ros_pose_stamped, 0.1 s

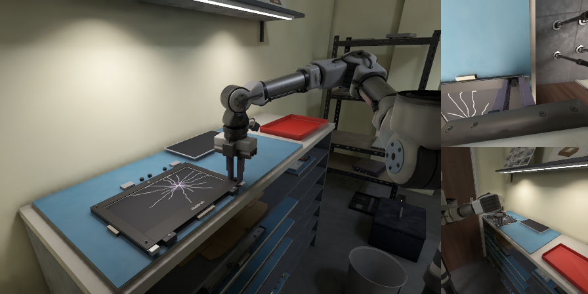R 639 -39 42, 0 0 -100, -100 -1 0, 19. Base. Camera 337 512 376, 50 -79 -36, -85 -53 -2
pose: {position: {x: 0.6393, y: -0.0394, z: 0.0420}, orientation: {x: -0.712, y: 0.703, z: 0.001, w: 0.002}}
gripper: {position: 0.0190}
base: {forward: 0.0000, left: 0.0000, turn_left: 0.000}

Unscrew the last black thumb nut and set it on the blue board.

pose: {position: {x: 0.6396, y: -0.0394, z: 0.0419}, orientation: {x: -0.872, y: 0.489, z: 0.002, w: 0.001}}
gripper: {position: 0.0096}
